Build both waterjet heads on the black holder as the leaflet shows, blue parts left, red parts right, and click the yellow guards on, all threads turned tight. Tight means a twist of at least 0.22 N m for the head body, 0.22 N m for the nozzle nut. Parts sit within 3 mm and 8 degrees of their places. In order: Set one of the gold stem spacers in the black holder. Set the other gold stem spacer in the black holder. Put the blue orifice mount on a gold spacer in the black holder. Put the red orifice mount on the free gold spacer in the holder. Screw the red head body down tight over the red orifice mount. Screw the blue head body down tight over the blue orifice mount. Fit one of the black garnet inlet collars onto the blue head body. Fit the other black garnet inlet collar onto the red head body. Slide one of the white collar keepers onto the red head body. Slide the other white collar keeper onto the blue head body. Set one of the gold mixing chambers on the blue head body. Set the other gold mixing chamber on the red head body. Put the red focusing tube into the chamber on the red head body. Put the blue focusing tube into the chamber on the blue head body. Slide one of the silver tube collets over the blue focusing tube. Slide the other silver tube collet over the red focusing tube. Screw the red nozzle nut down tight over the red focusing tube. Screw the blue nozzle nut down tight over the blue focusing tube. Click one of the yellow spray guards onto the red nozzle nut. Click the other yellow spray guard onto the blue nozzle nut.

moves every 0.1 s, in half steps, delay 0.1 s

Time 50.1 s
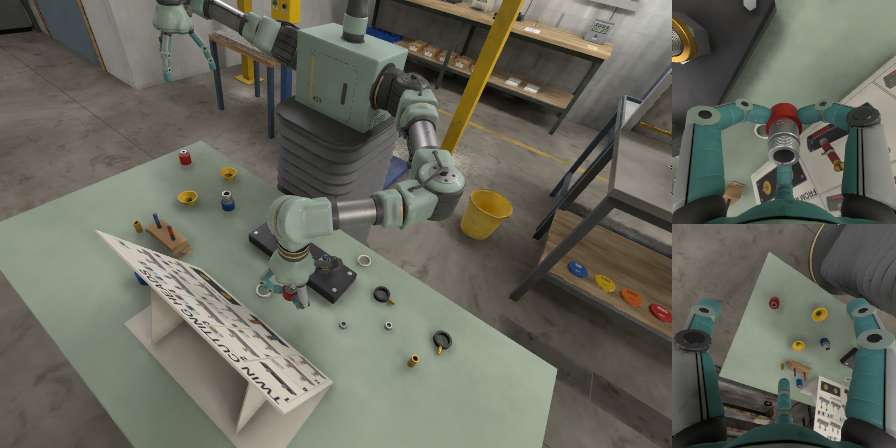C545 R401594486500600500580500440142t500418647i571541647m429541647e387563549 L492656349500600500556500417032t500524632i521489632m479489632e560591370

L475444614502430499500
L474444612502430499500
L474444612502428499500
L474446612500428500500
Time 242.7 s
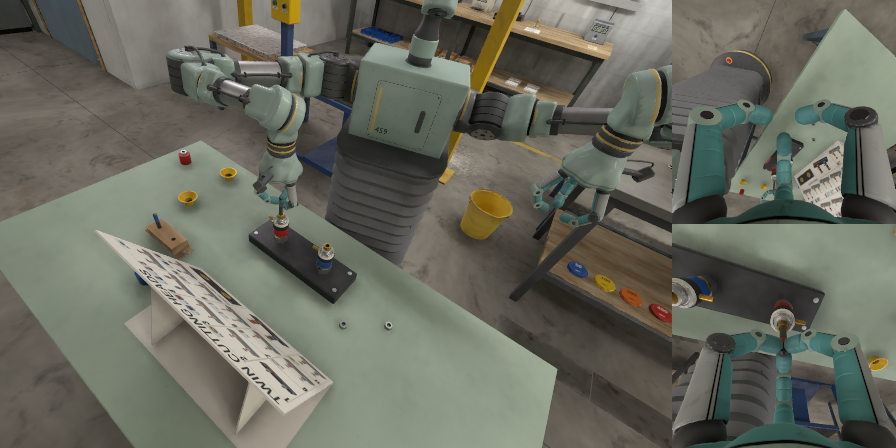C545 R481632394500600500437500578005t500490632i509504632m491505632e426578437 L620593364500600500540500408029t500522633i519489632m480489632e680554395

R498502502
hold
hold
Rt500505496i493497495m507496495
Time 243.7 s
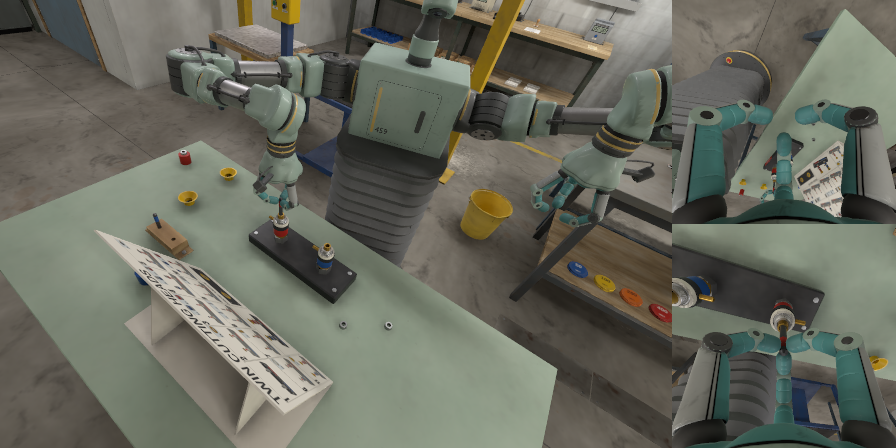C545 R481632393500600500437500578009t500487631i511505631m489506632e426578437 L620593364500600500540500408029t500522633i519489632m480489632e680554395

R446436504t500494501i506504501
R413466503t500496501
R389502503m498501500
R373526503
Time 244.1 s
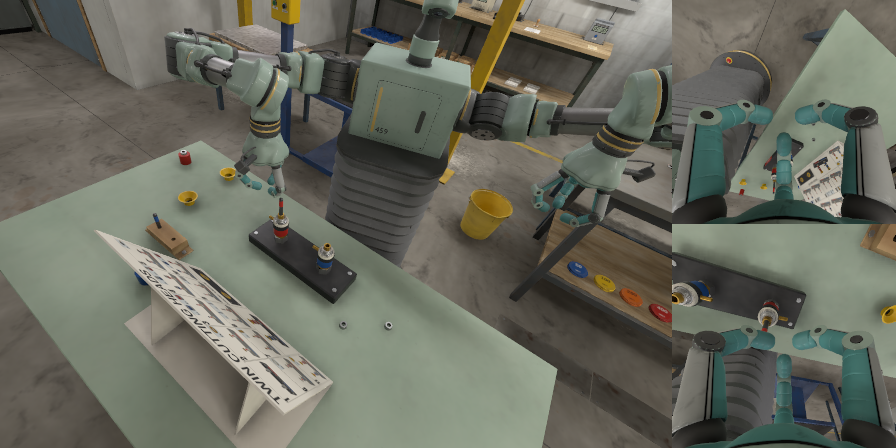C545 R471622394500600500437500578023t500480632i517510632m483510633e424572443 L620593364500600500540500408029t500522633i519489632m480489632e680554395

R369534504
R371534504
R373532501
R373532503
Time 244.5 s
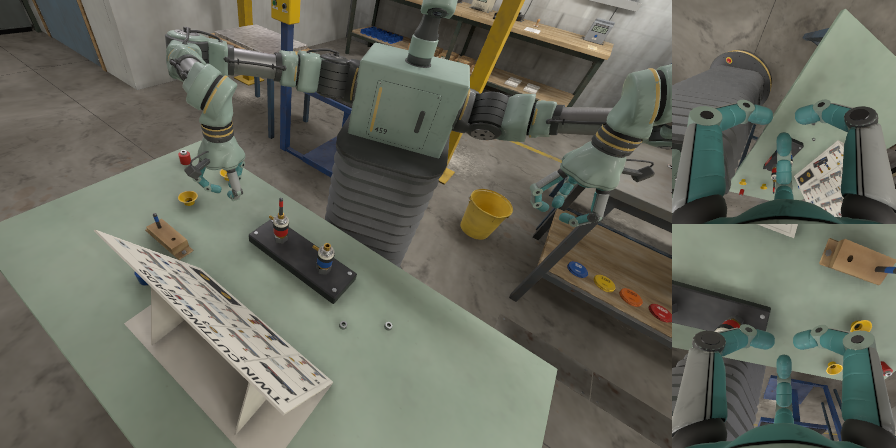C545 R447628394501600500437500578024t500480633i517510632m483510632e419575457 L620593364500600500540500408029t500522633i519489632m480489632e680554395

R373532501
R373532503
R373534501
R375536503
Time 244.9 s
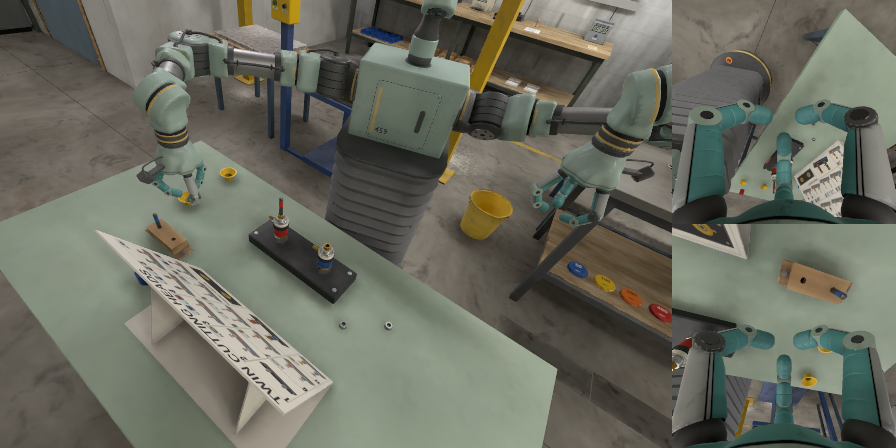C545 R427634394501600500437500578024t500480633i517510632m483510632e417578463 L620593364500600500540500408029t500522633i519489632m480489632e680554395

R381542502
R412554503
R446560502
R478544501
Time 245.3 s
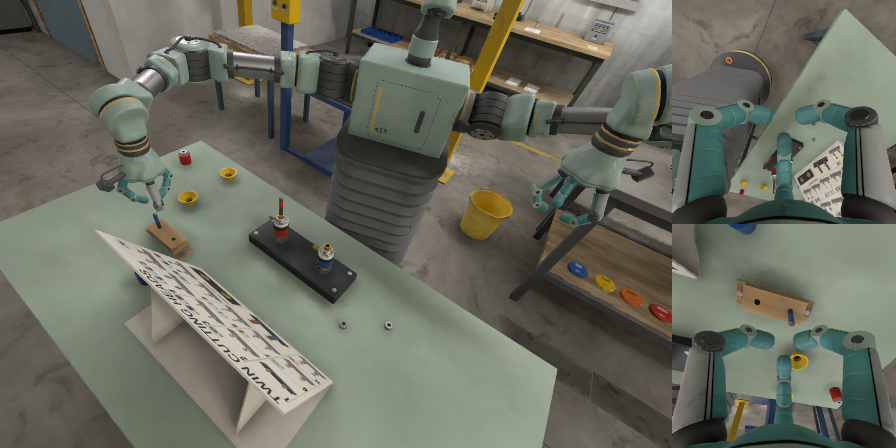C545 R404643394501600500437500578024t500480633i517510632m483510632e417581464 L620593364500600500540500408029t500522633i519489632m480489632e680554395

R494520501
hold
hold
hold
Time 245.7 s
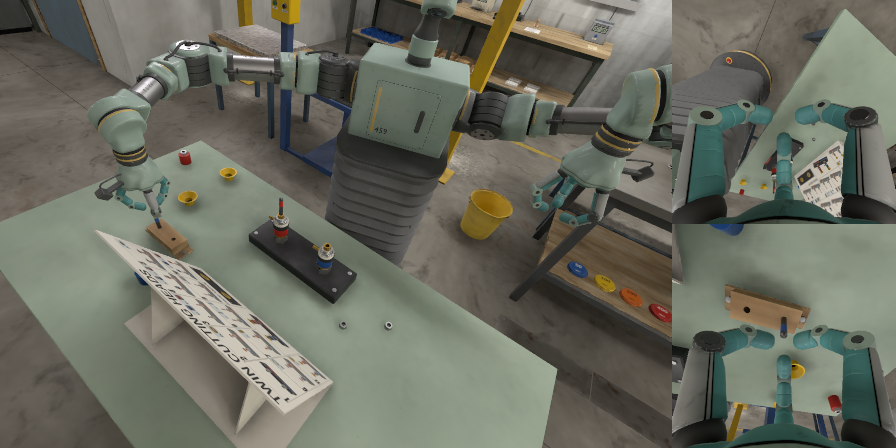C545 R402648394500600500437500578024t500480633i517510632m483510632e417583463 L620593364500600500540500408029t500522633i519489632m480489632e680554395

hold
hold
R502496502
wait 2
R502508500
R502522500
R502532500
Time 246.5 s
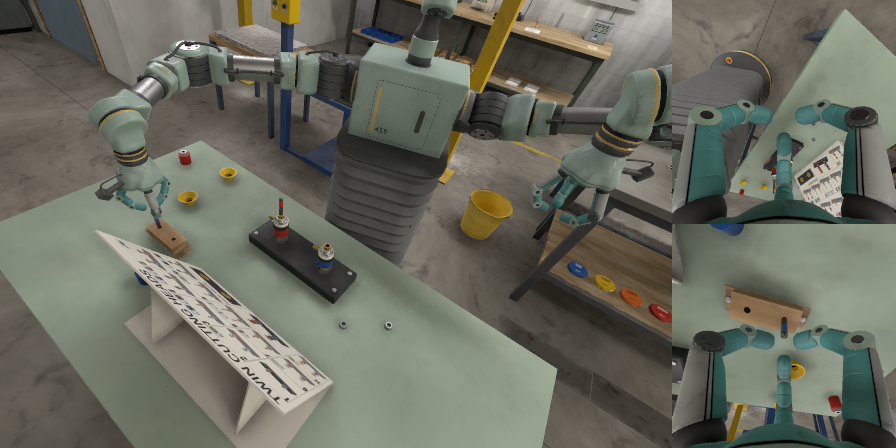C545 R402649394500600500437500578024t500480633i517510632m483510632e417583463 L620593364500600500540500408029t500522633i519489632m480489632e680554395

R502534502
R502528502
R502520502
R502510502
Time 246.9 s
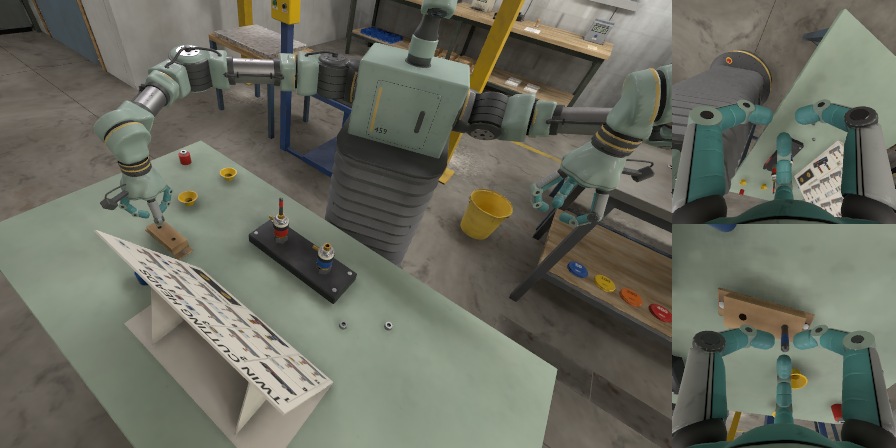C545 R402655394500600500437500578024t500480633i517510632m483510632e417586462 L620593364500600500540500408029t500522633i519489632m480489632e680554395

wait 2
R500498502
hold
Rt500505500i497498500m503498500
Rt500506500i496498500m504498500
Ri496498500m504498500
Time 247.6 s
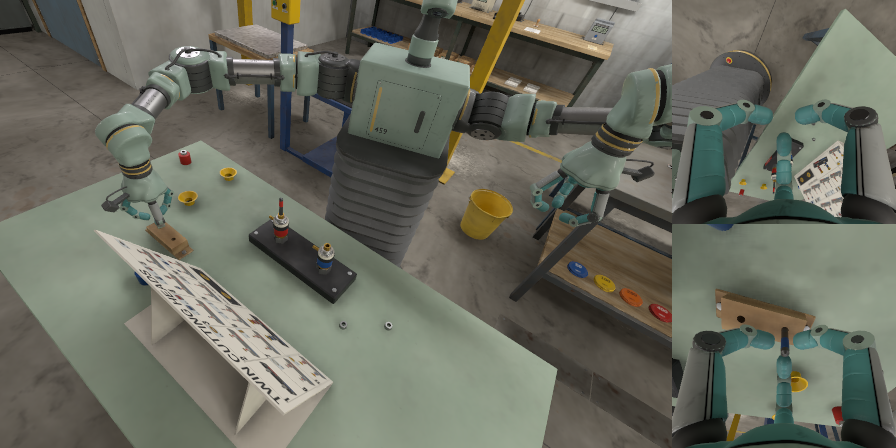C545 R402656394500600500437500578023t500481633i517510632m483510632e417586462 L620593364500600500540500408029t500522633i519489632m480489632e680554395

Rt500504500i496498500m504498500
Rt500504500i496498500m504497500
Rt500504500i496498500m504497500
Rt500504500i496497500m504497500
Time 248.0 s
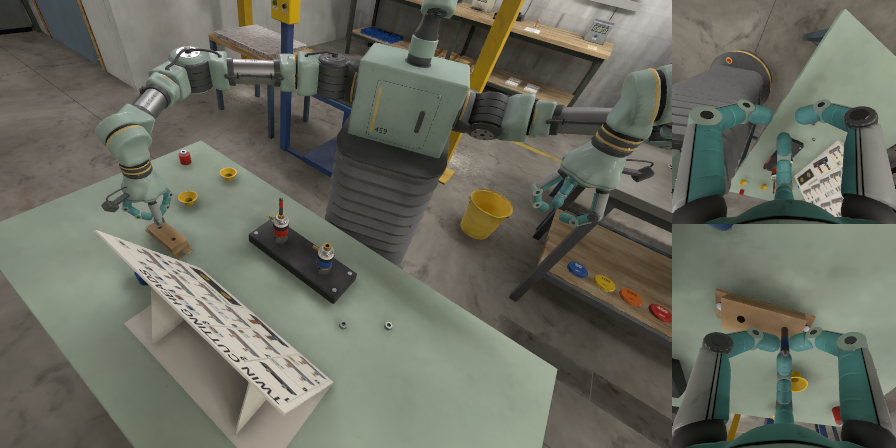C545 R402656394500600500437500578013t500487633i513508633m487508632e417586462 L620593364500600500540500408029t500522633i519489632m480489632e680554395

Rt500504500i496497500m504498500
Rt500501499i498499498m502499498
Rt500504497i494497495m506497495
R502496502t500506494i490495491m510495491
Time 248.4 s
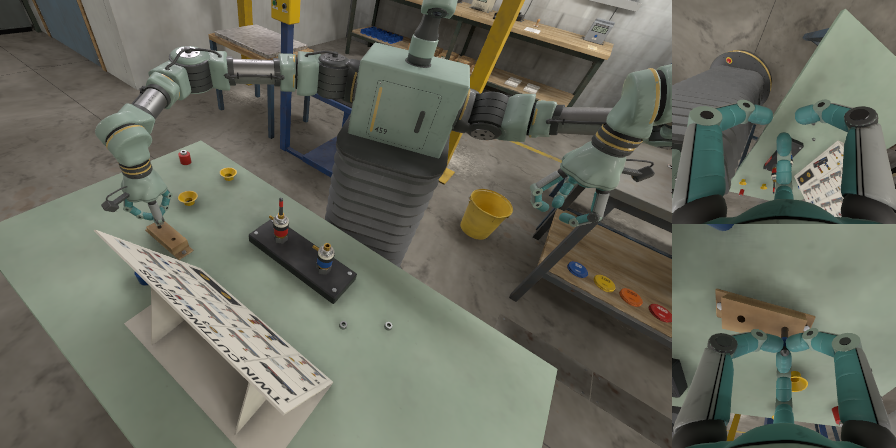C545 R402656394500600500437500578006t500490633i510506633m490505633e417586462 L620593364500600500540500408029t500522633i519489632m480489632e680554395

R502482502t500507494i490494492m510494492
R502464502t500506495
R502452502t500506496
R502448502
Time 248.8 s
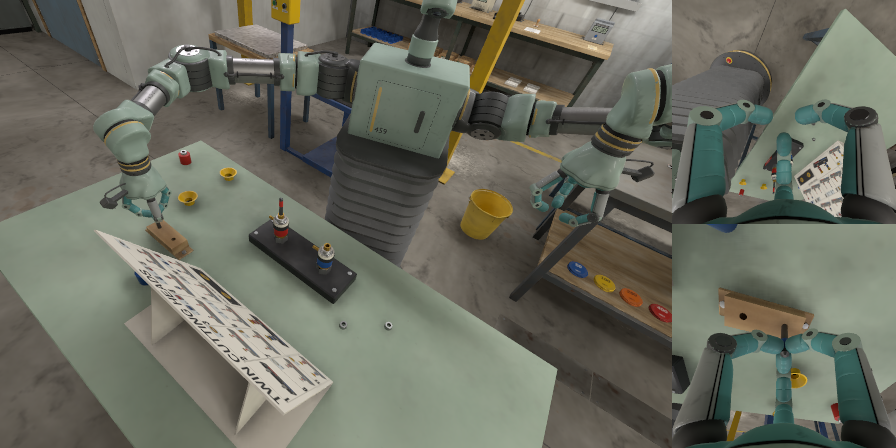C545 R402653394500600500437500578005t500491631i509505632m491505632e417586462 L620593364500600500540500408029t500522633i519489632m480489632e680554395

R502448502
R500454502
R500468502
hold
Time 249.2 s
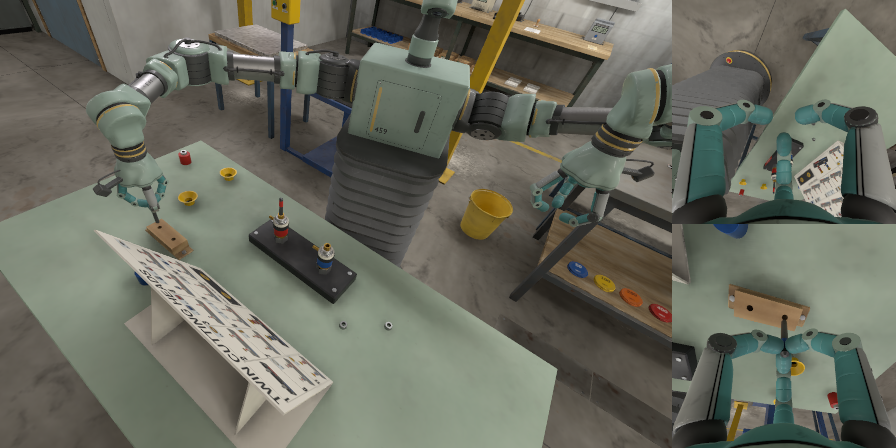C545 R402644394500600500437500578005t500491631i509505632m491505632e417582463 L620593364500600500540500408029t500522633i519489632m480489632e680554395

hold
hold
R532490495
R563484488e503488491
R596474481
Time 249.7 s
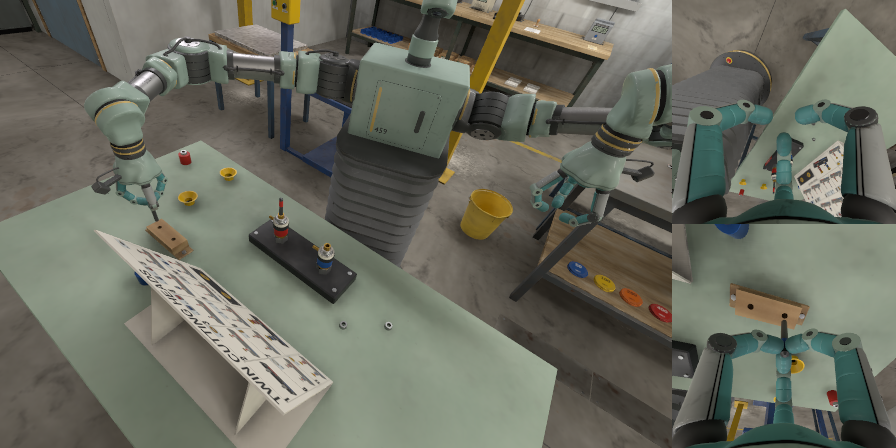C545 R403643393500600500437500578005t500491631i509505632m491505632e417581463 L620593364500600500540500408029t500522633i519489632m480489632e680554395

R612472479
R622470477
R622470477
R620470478
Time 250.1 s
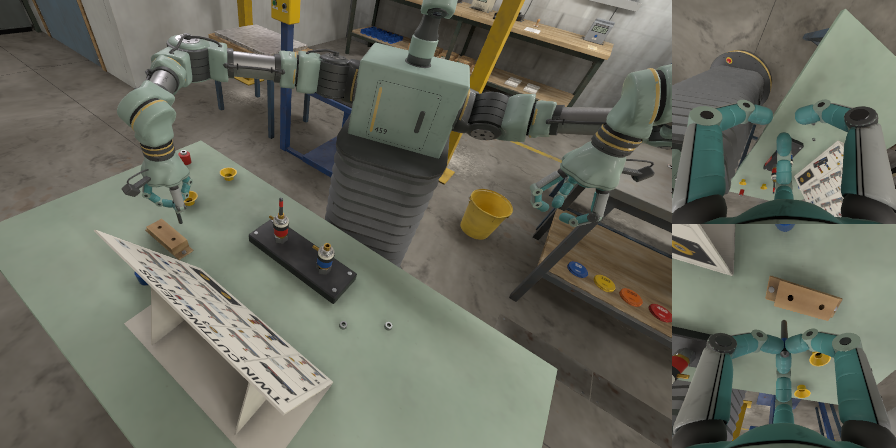C545 R422639389500600500437500578005t500491631i509505632m491505632e418579460 L620593364500600500540500408029t500522633i519489632m480489632e680554395

R620470478
R620470478
R622470477
R622470477
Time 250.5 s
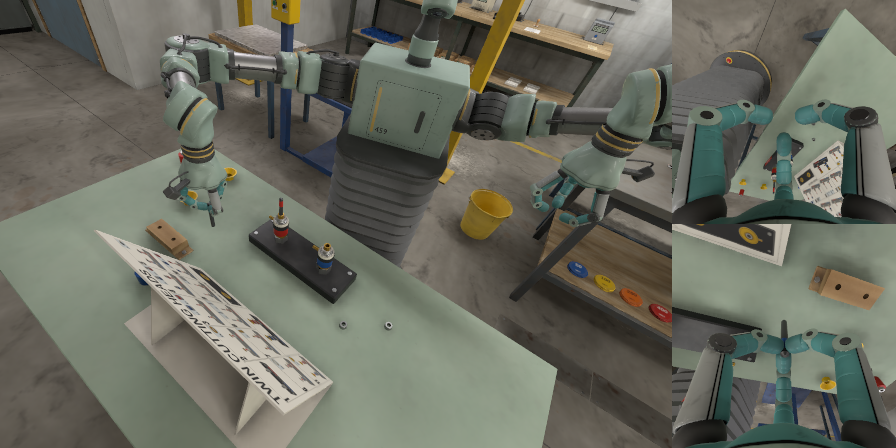C545 R444634385500600500437500578005t500491631i509505632m491505632e420577451 L620593364500600500540500408029t500522633i519489632m480489632e680554395

R622470477
R620470478
R620470478
R620470478
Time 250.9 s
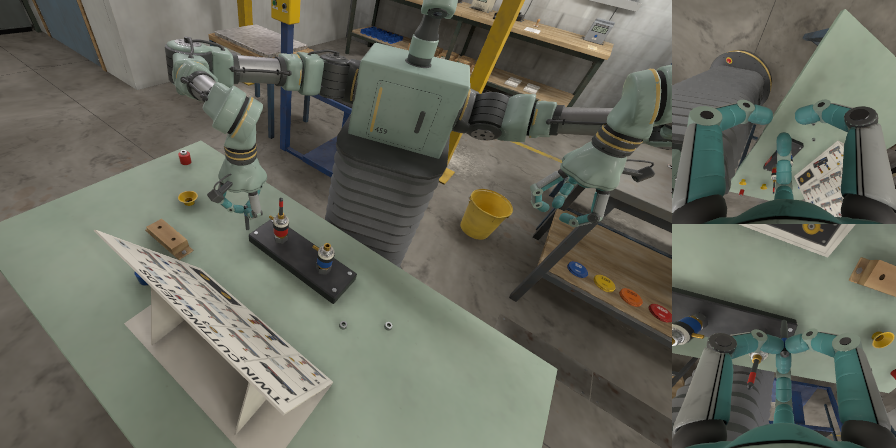C545 R466629380500600500437500578005t500491631i509505632m491505632e426574438 L620593364500600500540500408029t500522633i519489632m480489632e680554395

R620470478
R620470478
R620470478
R620472478
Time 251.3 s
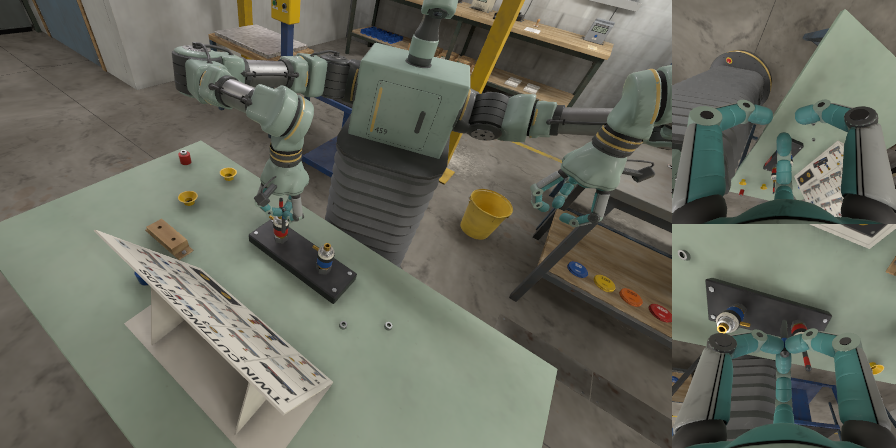C545 R488624376500600500437500578005t500491631i509505632m491505632e436571422 L620593364500600500540500408029t500522633i519489632m480489632e680554395

R614478478
R591502484
R561526491
R528528496
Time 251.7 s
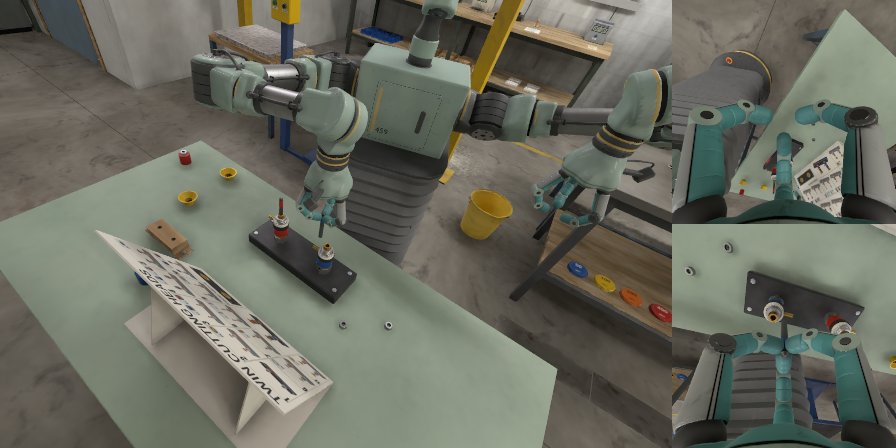C545 R509621371500600500437499578005t500491631i509505632m491505632e450569409 L620593364500600500540500408029t500522633i519489632m480489632e680554395

R508514501
hold
hold
hold
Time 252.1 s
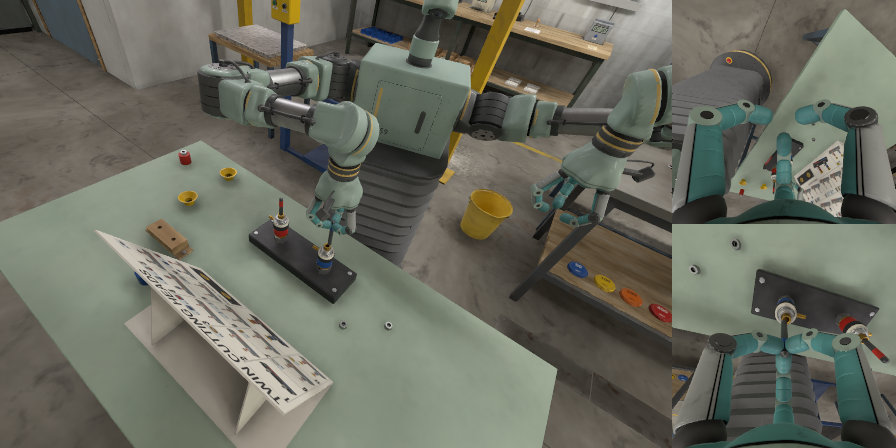C545 R512625370500600500437500578005t500491631i509505632m491505632e452572406 L620593364500600500540500408029t500522633i519489632m480489632e680554395

hold
hold
R496498503
R494498503
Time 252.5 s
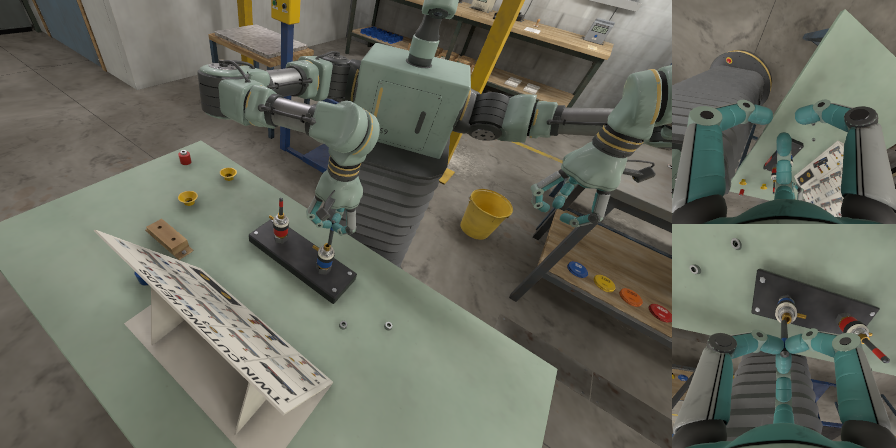C545 R513625370500600500437500578005t500491631i509505632m491505632e452572406 L620593364500600500540500408029t500522633i519489632m480489632e680554395

hold
hold
hold
R499502504
R497508505
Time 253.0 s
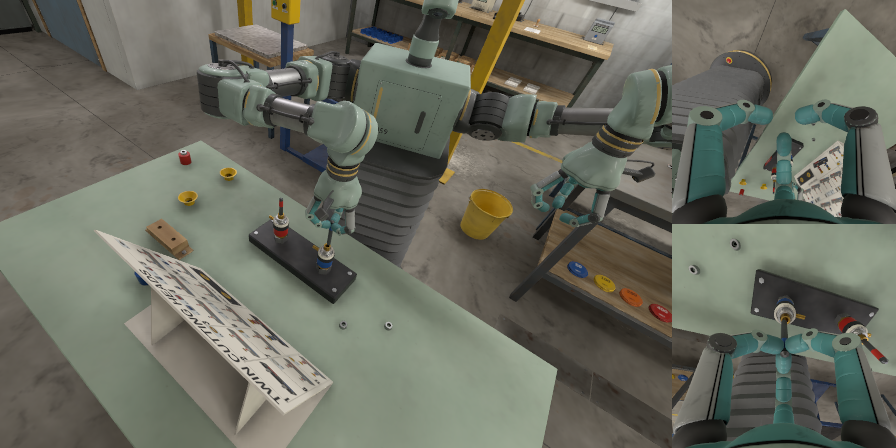C545 R512625370500600500437500578005t500491631i509505632m491505632e452572406 L620593364500600500540500408029t500522633i519489632m480489632e680554395

R495510505
R496508503
R498508502
R500508502
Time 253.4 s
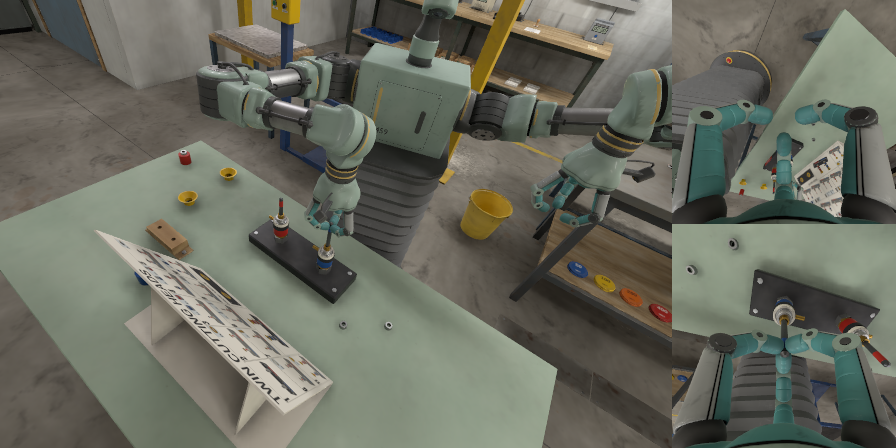C545 R512627371500600500437500578005t500491631i509505632m491505632e451573407 L620593364500600500540500408029t500522633i519489632m480489632e680554395

R499506504i490496493m510496493
hold
hold
hold
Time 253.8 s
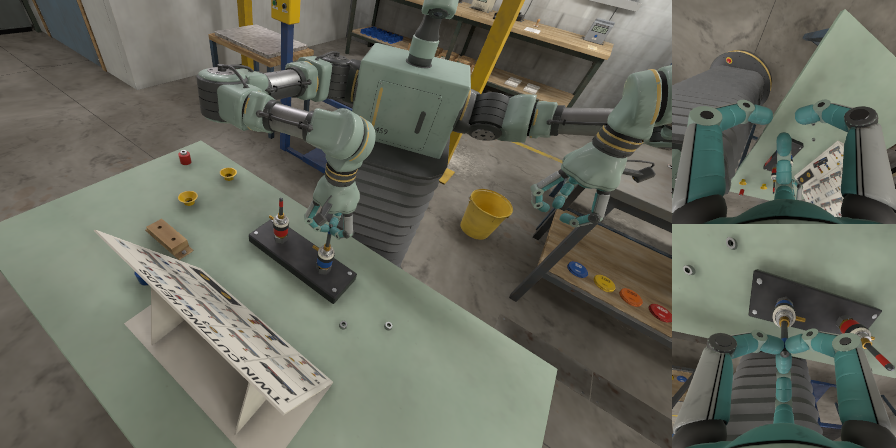C545 R512628371500600500437500578005t500491631i509506632m491505632e451574407 L620593364500600500540500408029t500522633i519489632m480489632e680554395

R500508502
R500518502
R500524502
R498518502
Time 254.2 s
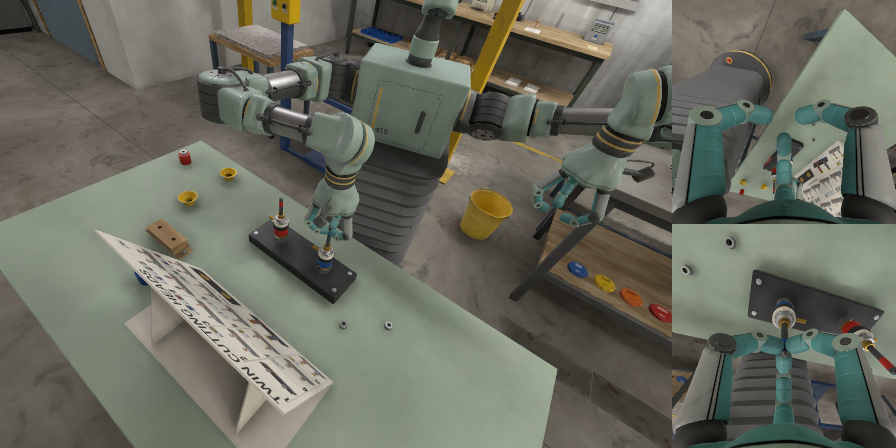C545 R512631371500600500437500578005t500491631i509506632m491505632e451575406 L620593364500600500540500408029t500522633i519489632m480489632e680554395

R498510502
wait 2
R499500504t500504497i492496495m508496495
Rt500501499i497499498m503499498
Rt500499500i501500500m499500500
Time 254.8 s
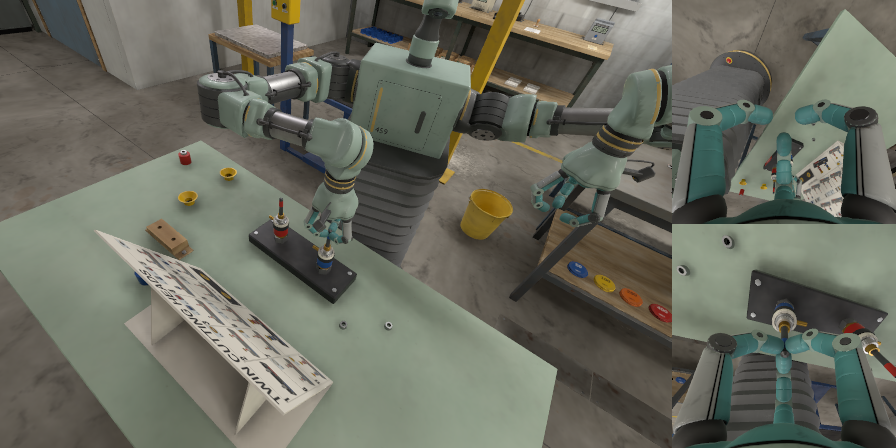C545 R512633371500600500437500578005t500491631i509506632m491505632e451577406 L620593364500600500540500408029t500522633i519489632m480489632e680554395

R498496502t500498500i502501500m498501500
R498474502t500497500i503502500m497502500
R502452500t500496500i504502500m496502500
R518444487t500489500i509505500m491506500
R537458474t500490501m492505501
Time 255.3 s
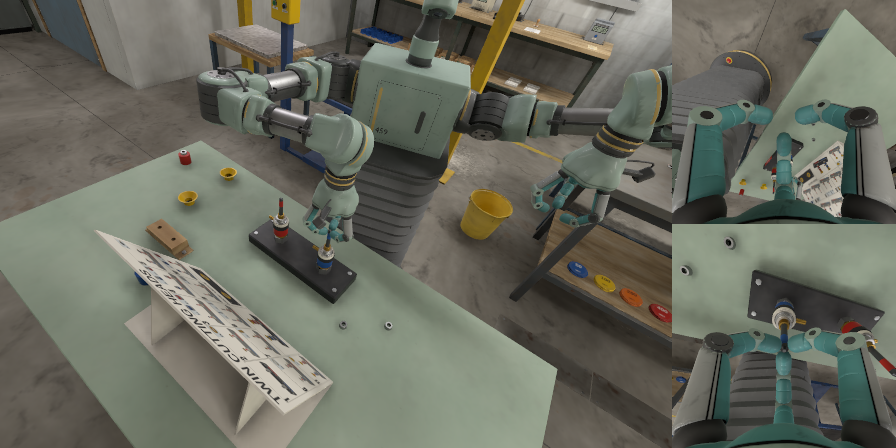C545 R512629370500600500437500578012t500487632i512507632m488507632e451574406 L620593364500600500540501408029t500522633i519489632m480489632e680554395

R556498457t500492501i506503501
R568538445
R576566440
R575574438e587556450
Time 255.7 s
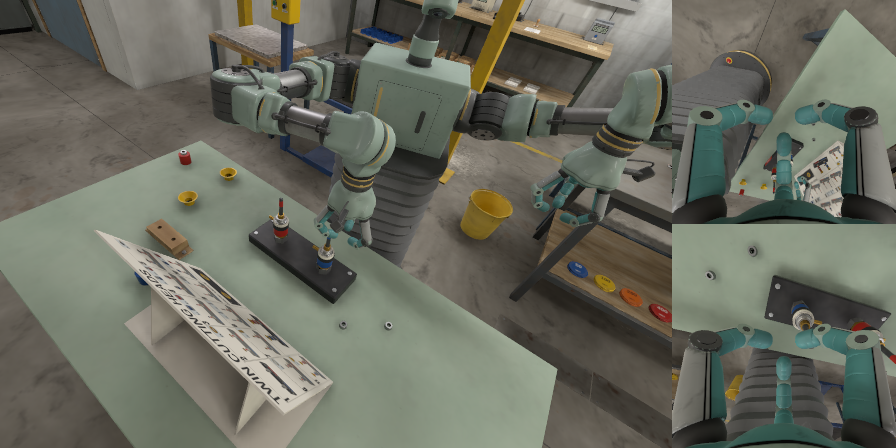C545 R521627363500600501437500578030t500477632i520511632m480511632e461572400 L620593364500600500540500408029t500522633i519489632m480489632e680554395

R576574440e590558456
R576574440
R576572442
R576572440
